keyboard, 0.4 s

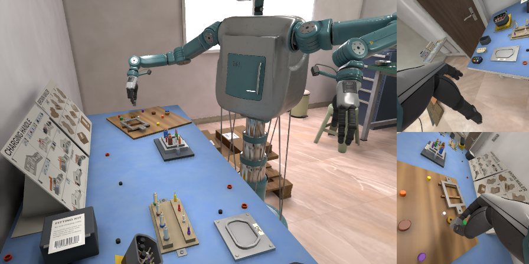R -378 449 1524, 0 100 0, -19 0 -98, 6, tips 15 31 124, 16 60 125, 6 44 63. L 384 306 707, 0 100 0, 24 0 97, 96, tips 15 12 123, 21 -106 124, 4 -106 125. Base. Camera 554, -1 39 92, 100 2 0

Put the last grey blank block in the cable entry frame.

R> d63 r9 s99 q6 x6
